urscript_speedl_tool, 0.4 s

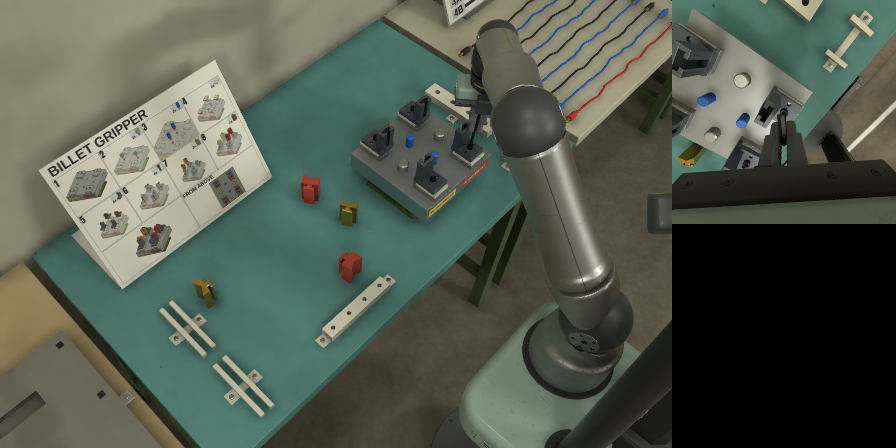R 293 1059 977, 0 100 0, 100 0 -10, 6. Base. Camera 1251, 0 82 57, 100 0 0

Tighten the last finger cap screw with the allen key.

speedl(in_tool([-0.002, 0.000, 0.000, 0.00, 0.01, 2.25]), a=5)
rq_move(254)
set_base([0.000, 0.000, 0.000])
